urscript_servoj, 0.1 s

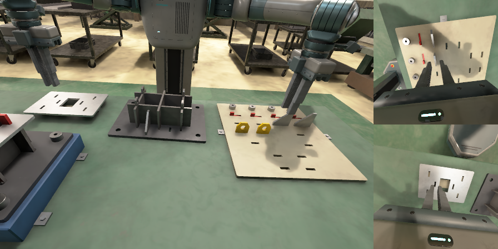R joints 104 67 -103 118 -85 87 -129, 508 -379 93, 0 0 -100, 1 100 0, 13. L joints 90 63 -89 104 91 -91 -46, 571 406 74, -1 0 -100, 100 3 -1, 28. Torso joints 638. Camera 1072 51 358, -80 4 -60, 1 100 6
servoj([1.8226, 1.1611, -1.8060, 2.0582, -1.4848, 1.5163, -2.2507]) # right
rq_move(230) # right
servoj([1.5787, 1.0945, -1.5533, 1.8208, 1.5826, -1.5947, -0.8097]) # left
rq_move(200) # left
set_torso([0.638])

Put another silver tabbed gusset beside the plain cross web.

servoj([1.8223, 1.1614, -1.8045, 2.0580, -1.4846, 1.5175, -2.2509]) # right
servoj([1.5060, 1.1078, -1.5734, 1.8100, 1.5305, -1.5180, -0.8637]) # left
